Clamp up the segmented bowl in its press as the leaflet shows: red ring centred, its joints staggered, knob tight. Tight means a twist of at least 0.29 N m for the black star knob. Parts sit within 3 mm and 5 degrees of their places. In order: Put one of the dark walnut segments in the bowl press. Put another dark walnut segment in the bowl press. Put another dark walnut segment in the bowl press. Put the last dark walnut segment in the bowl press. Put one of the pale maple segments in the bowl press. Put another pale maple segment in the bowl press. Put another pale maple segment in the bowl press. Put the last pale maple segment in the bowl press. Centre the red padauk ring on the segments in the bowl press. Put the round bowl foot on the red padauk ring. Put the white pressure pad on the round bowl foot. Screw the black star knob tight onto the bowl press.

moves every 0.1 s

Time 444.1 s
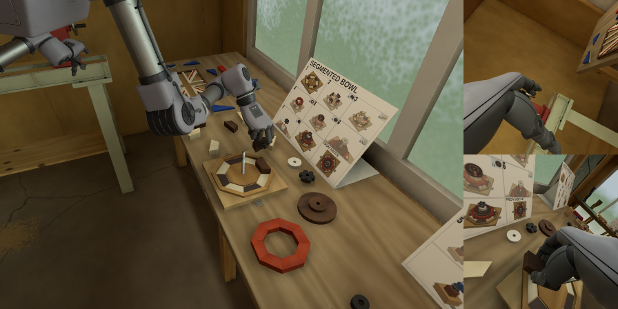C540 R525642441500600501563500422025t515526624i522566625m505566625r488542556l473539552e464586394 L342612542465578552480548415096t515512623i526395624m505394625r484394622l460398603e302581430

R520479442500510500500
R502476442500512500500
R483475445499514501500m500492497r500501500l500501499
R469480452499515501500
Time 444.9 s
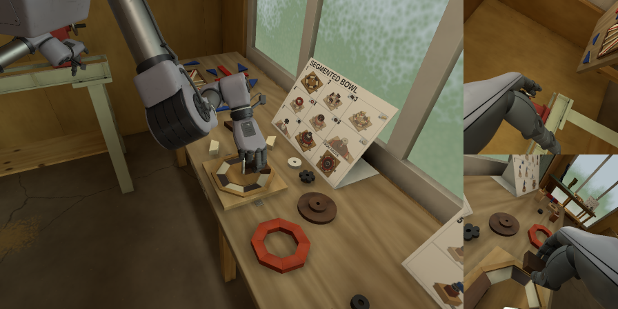C540 R515639408500600500537501407025t515527624i522566625m505566625r488543556l472540551e475566359 L342612542464577552480548415096t515512623i526395624m505394625r484394622l460398603e302581430

R498541501500500500500
R499536500
R499528500t502517496
R500516500
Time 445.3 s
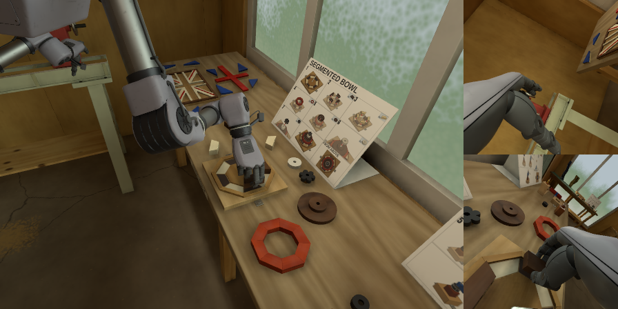C540 R514652408499600500537500407025t515526624i522566625m505566625r488543556l472540551e466575366 L342612542464577552480548415096t515512623i526395624m505394625r484394622l460398603e303581430

R500506501t501516496
Rt501515496i499492498m500493497
R500500500t501514496
Ri499493498m500494498
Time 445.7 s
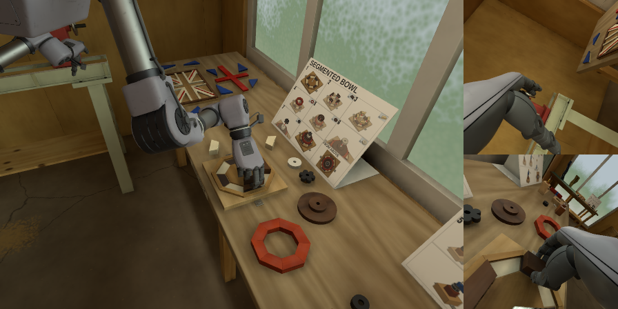C540 R514653408500600500537500407025t515526624i522566625m505566625r488543556l472540551e465576367 L342612542464577552480548415096t515512623i526395624m505394625r484394622l460398603e303581430

Rt501513497
Rt502514496
R501500500t502515496m500493497
hold
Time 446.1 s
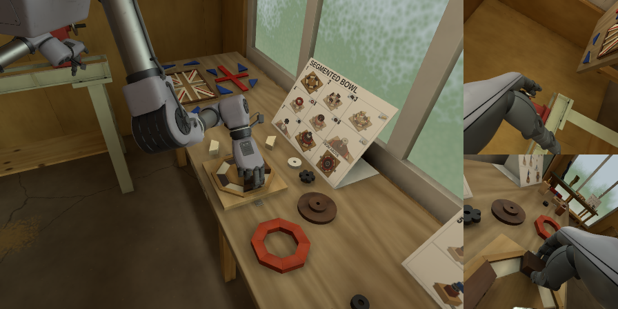C540 R515653408500600500537500407025t515526624i522566625m505566625r488543556l472540551e465575367 L342612542464577552480548415096t515512623i526395624m505394625r484394622l460398603e302581430

hold
Rt501516496i499491498
hold
R500501500500499500500m500492497
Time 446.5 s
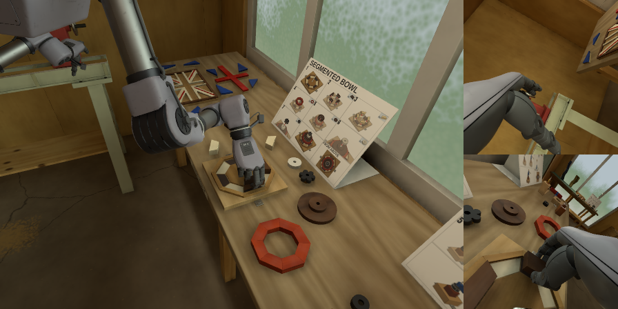C540 R515653408500600500537500407025t515526624i522566626m505566625r488543556l472540551e465575367 L342612542464577552480548415096t515512623i526395624m505394625r484394622l460398603e302581430

R500503500500498500500
R499505500500498500500
R499507501t502515496i499492498m500493498
R500506500
